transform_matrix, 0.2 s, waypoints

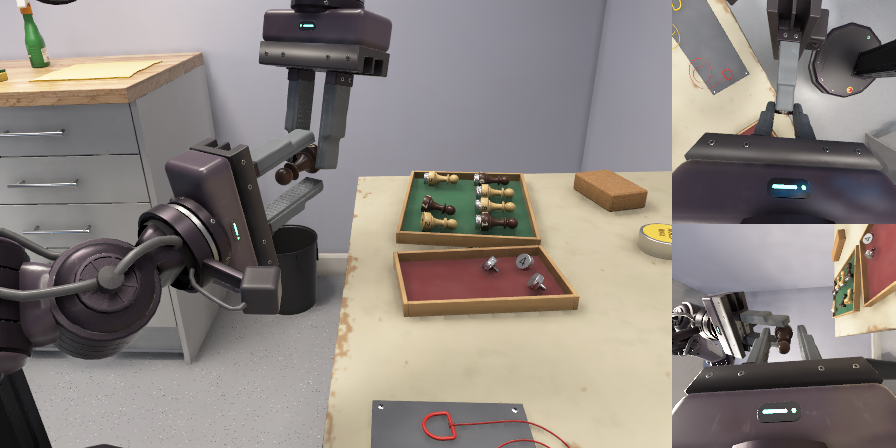R 445 283 192, -14 98 15, -2 15 -99, 38. L 442 297 199, 4 -27 -96, -99 -14 0, 26. Camera 803 -10 350, -67 61 -43, 69 72 -5
right matrix: 0.991 -0.016 -0.136 0.445 0.136 0.150 0.979 0.283 0.005 -0.989 0.150 0.192; gripper: 0.038
left matrix: 0.133 -0.990 0.042 0.442 -0.952 -0.139 -0.271 0.297 0.275 -0.004 -0.962 0.199; gripper: 0.026

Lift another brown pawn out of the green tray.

right matrix: 0.990 -0.010 -0.138 0.445 0.138 0.144 0.980 0.284 0.010 -0.990 0.144 0.193; gripper: 0.000
left matrix: 0.133 -0.990 0.042 0.441 -0.952 -0.140 -0.272 0.297 0.275 -0.004 -0.961 0.199; gripper: 0.000
